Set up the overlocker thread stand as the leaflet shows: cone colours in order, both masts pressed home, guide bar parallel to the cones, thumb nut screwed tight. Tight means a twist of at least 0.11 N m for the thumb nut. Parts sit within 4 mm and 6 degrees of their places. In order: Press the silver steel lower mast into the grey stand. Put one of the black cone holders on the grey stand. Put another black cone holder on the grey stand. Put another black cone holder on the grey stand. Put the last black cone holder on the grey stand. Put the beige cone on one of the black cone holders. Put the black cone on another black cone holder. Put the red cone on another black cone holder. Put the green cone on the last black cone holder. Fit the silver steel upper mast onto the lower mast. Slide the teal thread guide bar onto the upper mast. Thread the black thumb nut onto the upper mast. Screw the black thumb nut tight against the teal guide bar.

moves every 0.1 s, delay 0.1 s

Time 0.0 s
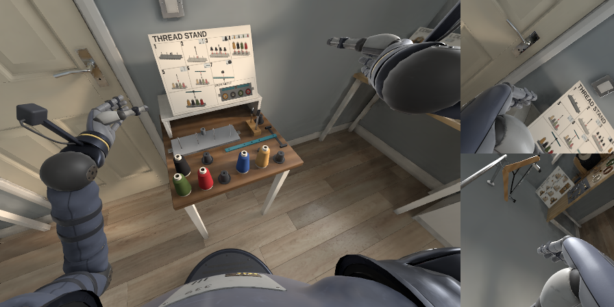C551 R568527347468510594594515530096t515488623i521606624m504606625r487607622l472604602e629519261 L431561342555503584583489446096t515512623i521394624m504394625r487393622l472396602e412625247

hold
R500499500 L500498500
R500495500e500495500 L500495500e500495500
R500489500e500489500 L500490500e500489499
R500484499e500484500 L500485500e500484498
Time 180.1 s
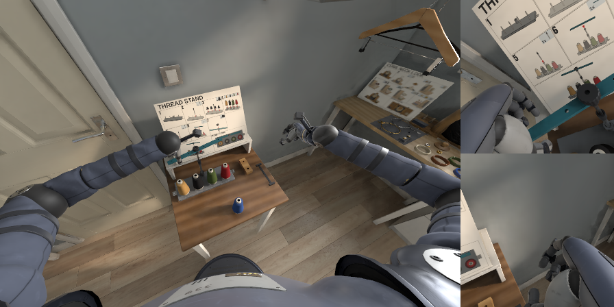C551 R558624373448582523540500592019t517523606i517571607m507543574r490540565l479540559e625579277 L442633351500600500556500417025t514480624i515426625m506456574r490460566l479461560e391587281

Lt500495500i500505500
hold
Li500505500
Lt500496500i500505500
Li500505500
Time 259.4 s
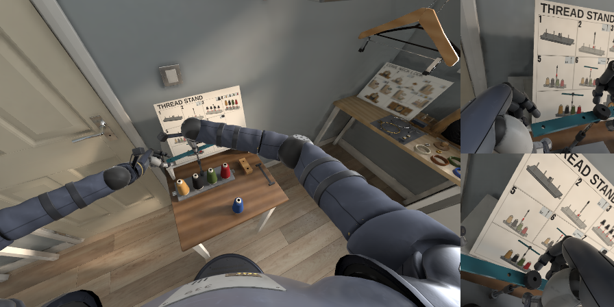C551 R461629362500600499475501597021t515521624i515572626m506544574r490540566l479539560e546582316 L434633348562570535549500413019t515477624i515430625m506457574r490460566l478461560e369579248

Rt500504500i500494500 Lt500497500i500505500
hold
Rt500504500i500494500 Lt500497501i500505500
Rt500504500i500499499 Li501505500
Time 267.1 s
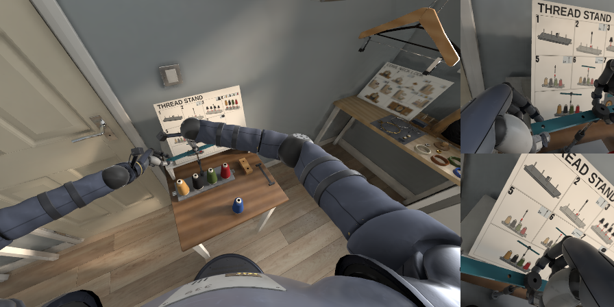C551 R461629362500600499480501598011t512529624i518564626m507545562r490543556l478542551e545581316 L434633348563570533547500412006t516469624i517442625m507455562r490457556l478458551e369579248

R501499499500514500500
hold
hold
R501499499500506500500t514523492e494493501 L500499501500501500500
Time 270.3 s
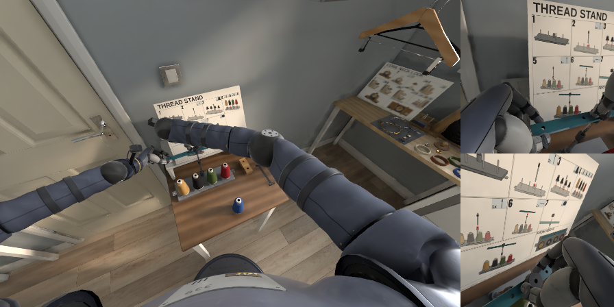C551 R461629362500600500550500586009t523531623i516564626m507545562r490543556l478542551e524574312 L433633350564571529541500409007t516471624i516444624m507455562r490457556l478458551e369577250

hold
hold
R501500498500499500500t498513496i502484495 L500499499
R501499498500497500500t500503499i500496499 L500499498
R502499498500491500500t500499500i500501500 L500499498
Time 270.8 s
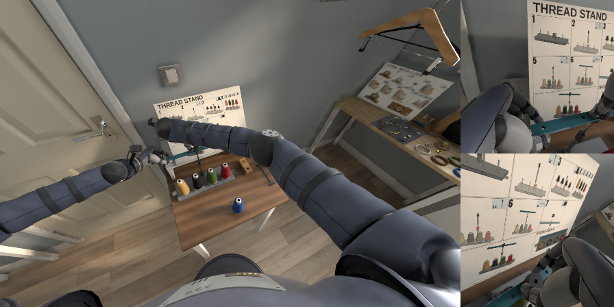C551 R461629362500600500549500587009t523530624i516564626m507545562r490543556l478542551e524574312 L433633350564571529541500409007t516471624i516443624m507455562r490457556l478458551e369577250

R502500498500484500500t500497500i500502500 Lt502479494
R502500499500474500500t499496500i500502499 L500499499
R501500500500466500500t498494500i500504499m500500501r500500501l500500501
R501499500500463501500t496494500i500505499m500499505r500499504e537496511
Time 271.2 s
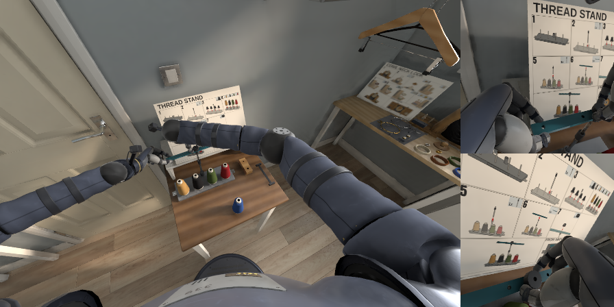C551 R461629362501600499522500598015t523527624i516568626m507545562r490543556l478542551e532575315 L433633350564571529542500409006t516470624i516442625m507455562r490457556l478458551e369577250

R500499500500463501500t495496501m500499506r500497505l501498505
R500499500500470501500t495498501i500502501m500500506r500498506l500499503
R500499500500478501500t496499500i499500500m500500506r500499503l501497504
R500499500500488500500t497500500i499499500m500500505r500500502l501498503
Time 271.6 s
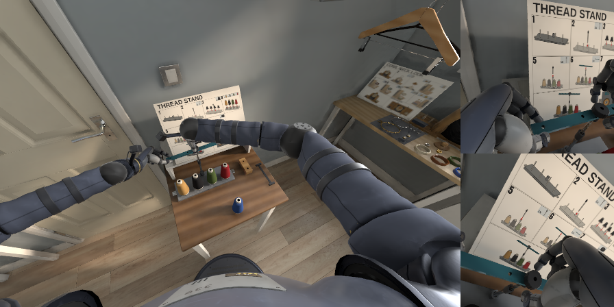C551 R461629362500600500474500597022t517522625i516573625m507544569r490540562l478540555e545573319 L433633350564571529542500409006t516469624i516442625m507455562r490457556l478458551e369577250

Rm500499504r500500502
Rm500500502l500500502
Rr500500502
Rt500504500i500496500r500500502l500501502
Rt500505500
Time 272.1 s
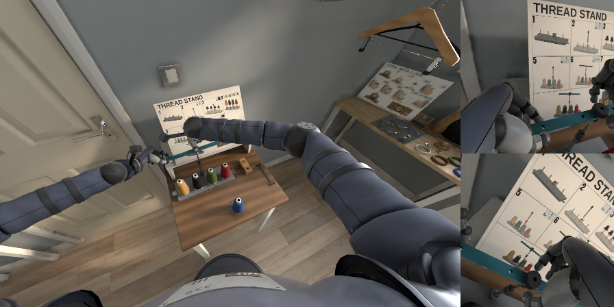C551 R461629362500600500468500595021t515522624i515572625m507544574r490540564l479538559e548573319 L433633350564571529542500409006t516469624i516442625m507455562r490457556l478458551e369577250

Ri500496500
Rt500504500i500496500
Rt500504500i500495500
Rt500504500i500501500
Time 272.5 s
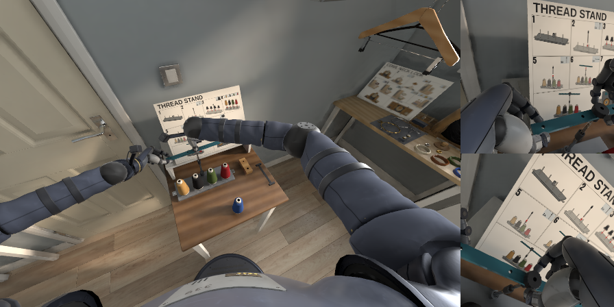C551 R461629362500600500468500595014t515527624i515568625m507544574r490540566l479539560e548573319 L433633350564571529542500409006t516469624i516442625m507455562r490457556l478458551e369577250

Rt500504499i501495499
Rt501512496i502486496m500500498r500500498l500500498 Lt501481493i503516494
Rt502520493i504477493m500500497r500500497
Rt502522492i504476492m500500497l501500497
R500500499500501500500t501522492m500500497r500500497l501501497
R500500499500507500500m500500497r500500497
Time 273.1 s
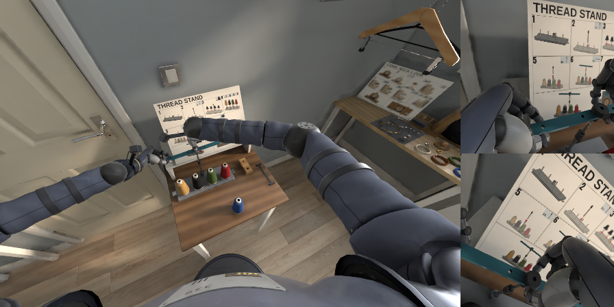C551 R461629362500600500468500595011t517530624i516566625m507544571r490540563l479539557e548573319 L433633350564571529542500409006t515469624i516442625m507455562r490457556l478458551e369577250

R499500499500514500500m500500497r500500497l500500498
R499500500500518500500m500500497r500500497l500500498
R500500500500519500500e484498498
R500500500500519500500t505522493m500500497r500501497l500501498
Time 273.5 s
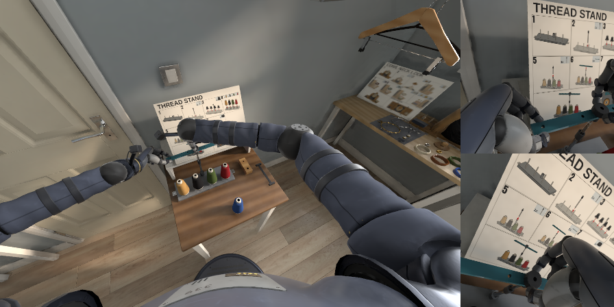C551 R461629362500600500488500599010t513530624i517566625m507544567r490540559l479540554e544574318 L433633350564571530542500409006t515469624i516442625m507455562r490457556l478458551e369577250

R501500500500518500500
R501500500500512500500t508522493m500500497l500501498
hold
Rt511523492m500501498r499501499
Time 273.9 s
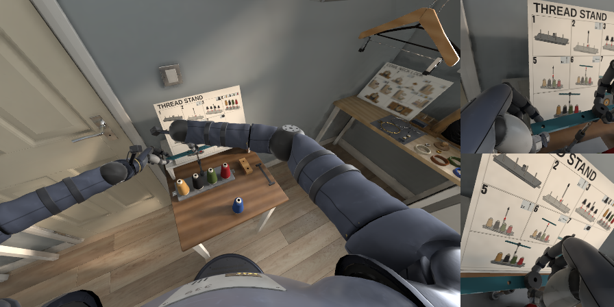C551 R461629362499600500509500600010t510530624i518565625m507544564r491541557l478541552e538574317 L433633350564571530542500409006t515469624i516442625m507455562r490457556l478458551e369577250

hold
R501500499500499499500t509517495i501483495 Lt501486496i502513495
R501500500500495499500t503506499i500494499r501500500 Lt500495499i500504499
R500499500499491500500t499499500i500501500m500499501 Lt500501500i500499500
R501499500499489500500t499498500i499502500 L500499499t500502500i500498500
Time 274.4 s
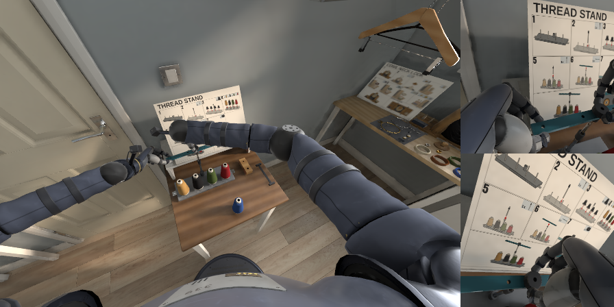C551 R461629362500600500505500600011t511530624i519566626m507545562r490542556l478541552e539574317 L433633350564571530542500409006t515470624i516441625m507455562r490457556l478458551e369577250

R501499500500489500500t500497500i500503500r500499500 L500499499t500503500i500497500
R500499500500492500500t500496500i500503500 L500498500t500503500i500496500
R500496499500494501500t502487500i499512500m500499505r499500503l500500503 L499497499t500511500i499487500m500501505r500502504l500502504
R500486499500495501500t503488500i498510500m500500506r499499504l500499503 L494493496t500512500i499485500m500501504r500501503l500501503
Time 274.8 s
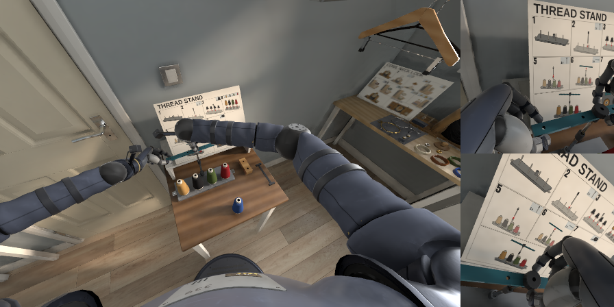C551 R461629362501600499491501600015t511526624i518569626m507544563r491541557l478541552e542574318 L433632350564571530542500409012t515473624i516438625m507455562r490457556l478458551e368576250

R503477500500496501500t503491500m500501507r500499507l501497504 L488488491t500508500m500501509r500502507l501502506
R516476500501499503500t502497500i498502499m500500506l501498503e522487506 L486486481499498501500r500500504l501501502
R532482500501502505500r500500504l501499503 L487488470499496502500m500500506r500500504l500500502
R547490500501506508500m499500503l500500502 L490491460498495504500r500500502l500500502
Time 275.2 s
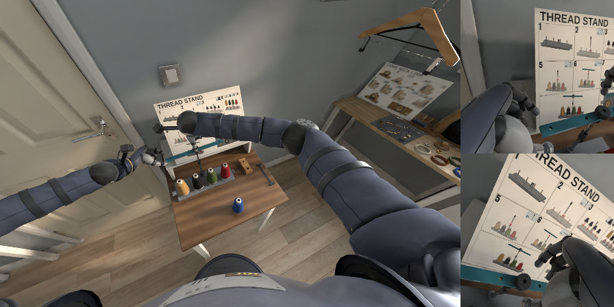C551 R464622362498600500486500599032t514515624i516579626m507544571r491539563l479539556e548570320 L429628345564571530543500410028t515484624i515424625m507457571r490459562l478460556e366572245

R555496500501508510500t501500500r500500502l500500502 L493493454497494505500r500500502
R559499500501509510500r500501502 L494494452497494505500m500500501r500500502
R558499500500509510500l500500501e560505485 L493495452497494505500r500500502l501500502
R557500501500510510500l500500501e558502481 L492496452497494504500r500501501
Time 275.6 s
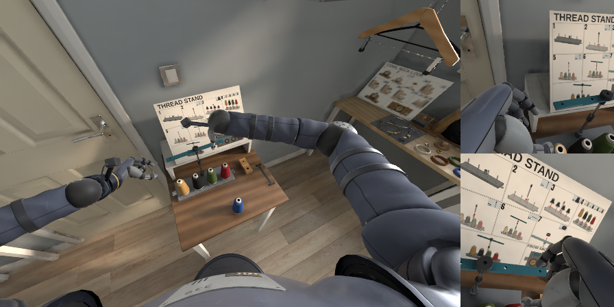C551 R485619362485599503496497600032t515515624i515579625m506544574r490540566l479539558e572573318 L424625327556576533550500414029t515484624i515423625m507457574r490459565l478460558e362563231

R557501503501510510500e556504476 L492496454497494504500
R557503505501509510500e553504472 L494497462497495504500
R557504507501509510500e549501470 L497497473498496503500
R557505509501509510500e545499468 L498499486
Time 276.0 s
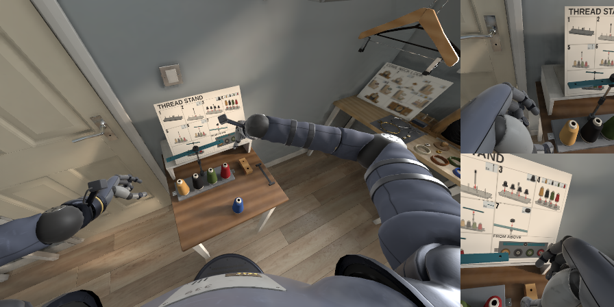C551 R509619364471595507511496599032t515515624i515579625m506544574r490541566l479539559e597574308 L421624309548581534558500418029t515484624i515423625m507457574r490460566l479460559e362551220

R556505510501509510500e540498467
R555505510501510510500e536495467 L500501500
R555506509501510510500
R556506510501509510500
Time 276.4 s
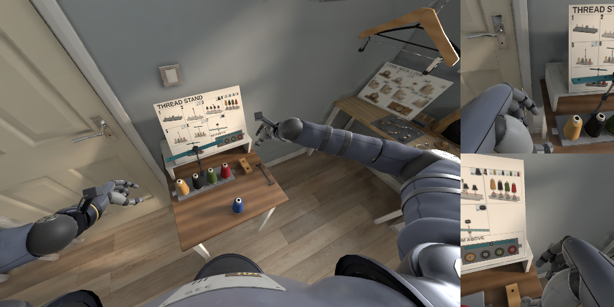C551 R532621368459590513525497597032t515515624i515579625m506544574r490541566l479539559e614573294 L420623305546582535559500420029t515484624i515423625m507457574r490460566l479460559e362548218

R554506509501509509500
R545505508502508508500
R532504506501505506500
R517502503500503503500
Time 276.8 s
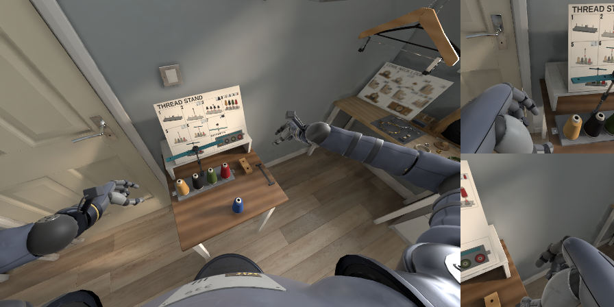C551 R553623372449583521538500593032t515515624i515579625m506544574r490541566l479539559e624571282 L420623305546582534559500419029t515484624i515423625m507457574r490460566l479460559e362549218

R505500501
R500500500
hold
hold
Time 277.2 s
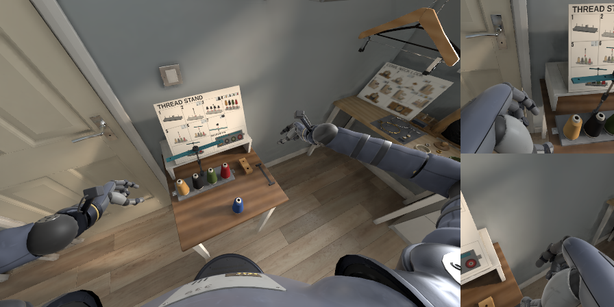C551 R558623373447582522540501592032t515515624i515579625m506544574r490541566l479539559e626570280 L421623305546582534559500419029t515484624i515423625m507457574r490460566l479460559e362549218

hold
L500500500
R499501500 L500501500
hold
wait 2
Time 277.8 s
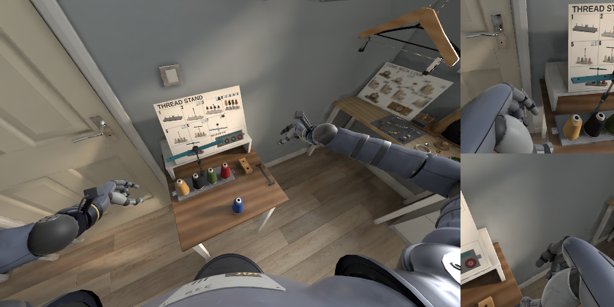C551 R558624373447582522540501592032t515515624i515579625m506544574r490541567l479539559e626571280 L421624305546582534559500419029t515484624i515423625m507457574r490460566l479460559e362549218

hold
hold
hold
hold
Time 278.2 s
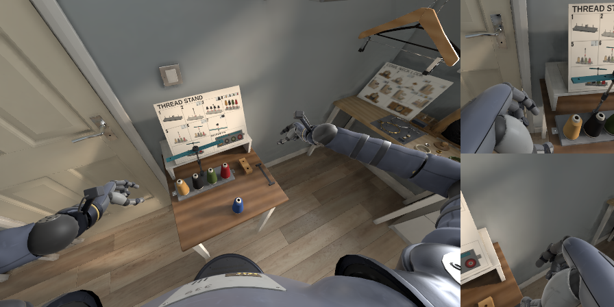C551 R558624373447582522540501592032t515515624i515579625m506544574r490541567l479539559e626571280 L421624305546582534559500419029t515484624i515423625m507457574r490460566l479460559e362549218

hold
hold
hold
hold
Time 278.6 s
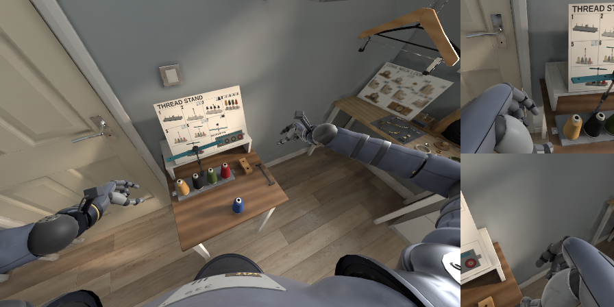C551 R558624373447582522540501592032t515515624i515579625m506544574r490541567l479539559e626571280 L421624305546582534559500419029t515484624i515423625m507457574r490460566l479460559e362549218

done
